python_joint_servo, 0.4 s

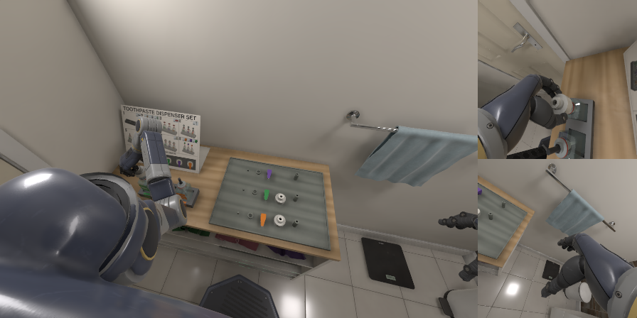R joints 50 34 -13 117 35 -115 -17, 411 -360 335, 0 0 -100, 100 9 0, 96, tips 15 -12 123, 21 106 124, 4 106 125, -13 107 122, -28 104 102. L joints 41 34 6 71 -42 -103 82, 314 605 166, 0 0 -100, 75 -66 0, 40, tips 15 -19 124, 24 -74 125, 6 -74 125, -10 -43 56, -22 -42 51. Torso joints 713. Base. Head 26 50. Camera 102 34 770, 57 28 -77, 44 -90 0
right.servo_j([0.876, 0.594, -0.232, 2.043, 0.612, -2.012, -0.297])
right.gripper.move(0.096)
right.move_thumb(0.015, -0.012, 0.123)
right.move_index(0.021, 0.106, 0.124)
right.move_middle(0.004, 0.106, 0.125)
right.move_ring(-0.013, 0.107, 0.122)
right.move_little(-0.028, 0.104, 0.102)
left.servo_j([0.720, 0.598, 0.106, 1.246, -0.730, -1.802, 1.425])
left.gripper.move(0.040)
left.move_thumb(0.015, -0.019, 0.124)
left.move_index(0.024, -0.074, 0.125)
left.move_middle(0.006, -0.074, 0.125)
left.move_ring(-0.010, -0.043, 0.056)
left.move_little(-0.022, -0.042, 0.051)
torso.move(0.713)
base.move(0.000, 0.000, 0.000)
head.move(0.455, 0.874)

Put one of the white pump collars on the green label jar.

left.servo_j([0.718, 0.583, 0.110, 1.227, -0.726, -1.775, 1.447])
left.gripper.move(0.025)
left.move_thumb(0.016, -0.038, 0.120)
left.move_index(0.023, -0.065, 0.123)
left.move_middle(0.006, -0.065, 0.123)
